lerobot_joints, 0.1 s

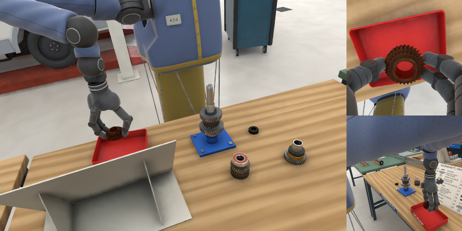R joints 133 64 -139 133 -72 6 -94, 533 -404 105, 1 0 -100, -39 -92 0, 56, tips 0 -40 176, 15 39 178, -15 38 178. Torso joints 610. Base. Camera 1253 -279 631, -81 11 -58, 23 96 -13
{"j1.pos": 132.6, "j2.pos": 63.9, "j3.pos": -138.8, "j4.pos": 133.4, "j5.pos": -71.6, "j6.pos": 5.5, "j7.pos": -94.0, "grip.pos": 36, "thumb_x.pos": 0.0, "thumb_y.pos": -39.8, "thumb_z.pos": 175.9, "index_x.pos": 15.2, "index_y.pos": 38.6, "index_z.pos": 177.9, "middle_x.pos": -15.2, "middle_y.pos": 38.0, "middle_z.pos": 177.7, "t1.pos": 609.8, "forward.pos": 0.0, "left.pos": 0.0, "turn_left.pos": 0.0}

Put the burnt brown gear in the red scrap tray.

{"j1.pos": 127.9, "j2.pos": 64.4, "j3.pos": -137.5, "j4.pos": 132.8, "j5.pos": -70.6, "j6.pos": 2.2, "j7.pos": -94.4, "grip.pos": 27, "thumb_x.pos": 0.0, "thumb_y.pos": -19.0, "thumb_z.pos": 170.9, "index_x.pos": 15.2, "index_y.pos": 22.0, "index_z.pos": 174.6, "middle_x.pos": -15.2, "middle_y.pos": 22.3, "middle_z.pos": 173.9, "t1.pos": 608.3, "forward.pos": 0.0, "left.pos": 0.1, "turn_left.pos": 0.0}
